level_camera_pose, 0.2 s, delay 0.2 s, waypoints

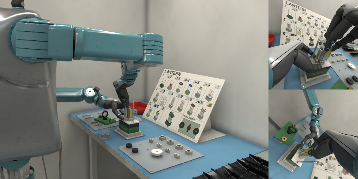R -37 316 1144, 22 97 14, -51 0 86, 0, tips 15 36 124, 16 58 125, 7 45 63. L -34 385 1174, 46 52 -72, -86 5 -52, 20, tips 19 -21 124, 17 -67 124, 6 -44 68. Base. Camera 455, 0 21 98, 100 -1 0
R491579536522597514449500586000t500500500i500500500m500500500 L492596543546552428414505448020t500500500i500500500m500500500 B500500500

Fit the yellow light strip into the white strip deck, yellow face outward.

R491581536522597513450500586001t504530485i507468483 L491599543544554428414503449005t497491499i499503500m500499496 B499500500
